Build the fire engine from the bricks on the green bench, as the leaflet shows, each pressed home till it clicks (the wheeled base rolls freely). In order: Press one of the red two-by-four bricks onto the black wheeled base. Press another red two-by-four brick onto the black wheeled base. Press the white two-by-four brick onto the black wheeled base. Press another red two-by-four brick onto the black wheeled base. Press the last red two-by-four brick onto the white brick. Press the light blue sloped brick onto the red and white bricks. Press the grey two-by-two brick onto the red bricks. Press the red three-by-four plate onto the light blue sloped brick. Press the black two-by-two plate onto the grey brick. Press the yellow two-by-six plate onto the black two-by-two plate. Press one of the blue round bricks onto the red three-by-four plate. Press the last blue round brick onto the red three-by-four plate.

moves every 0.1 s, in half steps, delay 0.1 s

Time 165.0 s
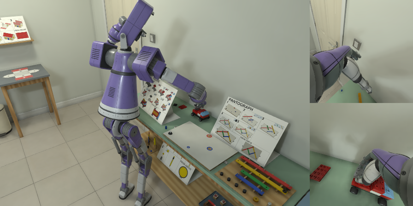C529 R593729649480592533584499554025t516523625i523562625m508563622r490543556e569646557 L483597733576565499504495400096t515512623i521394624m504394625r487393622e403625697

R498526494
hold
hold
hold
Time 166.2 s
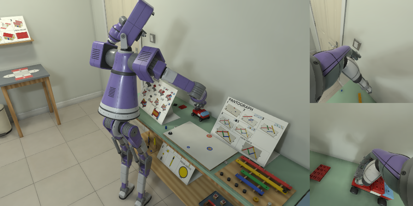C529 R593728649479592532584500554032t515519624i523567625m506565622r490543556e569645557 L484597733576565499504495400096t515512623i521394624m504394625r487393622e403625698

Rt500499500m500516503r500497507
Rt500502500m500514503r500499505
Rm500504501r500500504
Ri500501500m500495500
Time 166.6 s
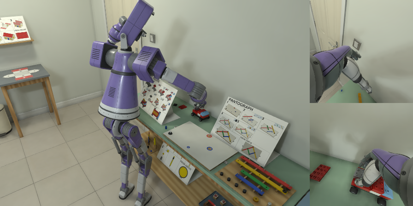C529 R593728649479592532584500554047t515517624i523575625m507583626r490540564e569645557 L484597733576565499504495400096t515512623i521394624m504394625r487393622e403625698

Rm500493499
Rm500495500
R500498500
R500490500
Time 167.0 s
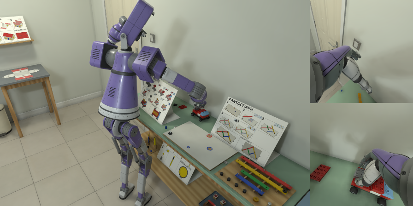C529 R593728649479592532584501554043t515518624i523575625m506576625r490541566e569645557 L484597733576565499504495400096t515512623i521394624m504394625r487393622e403625698

R500478500
R500468500
R496466496
R478480482496498506500
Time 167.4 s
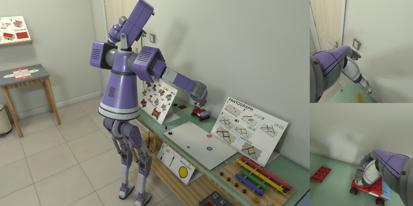C529 R593723649479592532584500554043t515518624i523575625m506576625r490541566e571642555 L484597733576565499504495400096t515512623i521394624m504394625r487393622e403625698

R460494470492496510500
R464502470494496508500
R476504480
R488508490
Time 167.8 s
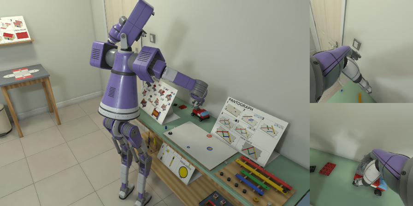C529 R586721643474592528583506555043t515518624i523575625m506576625r490541566e571639551 L484597733576565499504495400096t515512623i521394624m504394625r487393622e403625698

R496510498
R498512500
R498512498
R498510498
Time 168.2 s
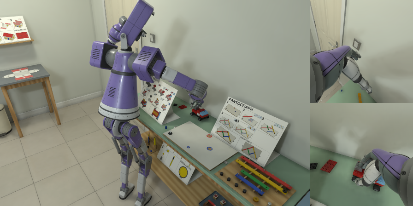C529 R585723643474592528583507555043t515518624i523575625m506576625r490541566e571640551 L484597733576565499504495400096t515512623i521394624m504394625r487393622e403625698

R498510498
R496514498
R498516498i500500501
R496518496
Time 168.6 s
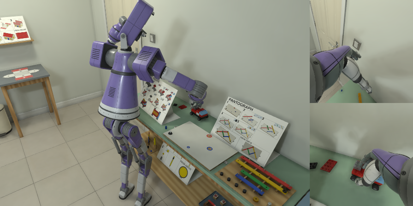C529 R585724643474592529583505555042t515518624i524575625m507576625r490541566e570641551 L483597733576565499504495400096t515512623i521394624m504394625r487393622e403625697

R496522494
Ri499502501
hold
hold
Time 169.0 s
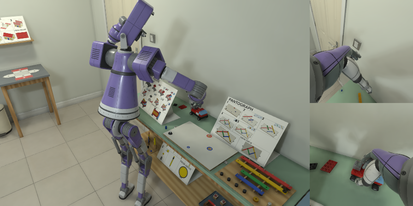C529 R585724643475592530583504556043t515518624i525575625m507576625r490541566e570641551 L483597733576565499504495400096t515512623i521394624m504394625r487393622e403625697

hold
R496512496i497501500
R498506498
R498502500
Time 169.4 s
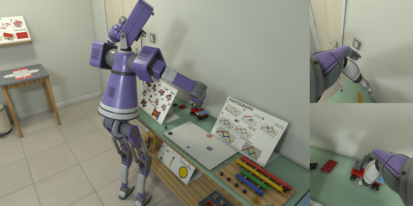C529 R585724643475592530583504556043t515518624i525576626m507576625r490541566e570641551 L483598733576565499504495400096t515512623i521394624m504394625r487393622e403625698

R498498500
R500490500
R500482502
R500486502i501499500
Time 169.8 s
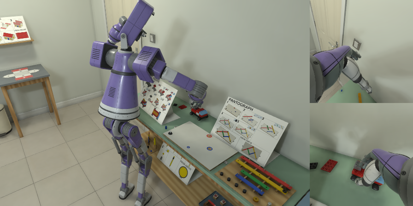C529 R585722643474592528583506555043t515518624i522576625m507576625r490541566e571639551 L484597733576565499504495400096t515512623i521394624m504394625r487393622e403625698

hold
hold
hold
R504500510494500494500t500498500i500502500m500502500
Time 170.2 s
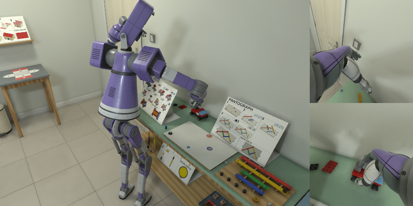C529 R584721643474592528583507555043t515518624i523575625m507576625r490541566e571639551 L484597733576565499504495400096t515512623i521394624m504394625r487393622e403625698

R508498518488500488500
R510498524486502486500e504506534
R510500522486502486500
R510500522486502484500
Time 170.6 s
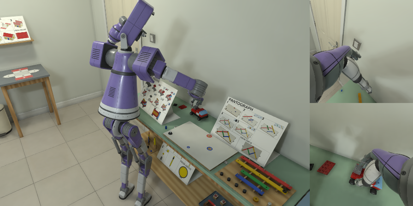C529 R587721648483597520584504554046t515516624i523577625m507578625r490541566e572640557 L484597733576565499504495400096t515512623i521394624m504394625r487393622e403625697

R508504522484502484500
R508506522486502486500
R508510518488500488500
R506516510494500492500
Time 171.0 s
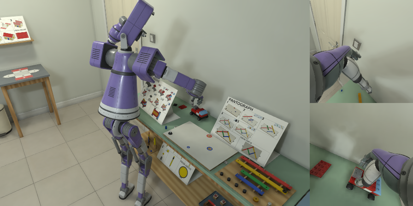C529 R589722651492599511585501553046t515516624i523577625m507578625r490541566e571643563 L484597733576565499504495400096t515512623i521394624m504394625r487393622e403625697

R500522504t500503500i500497500m500497500
R498526500t500505500i500495500m500495500
R500524500m500495500
R500516500t500504500i500495500m500495500
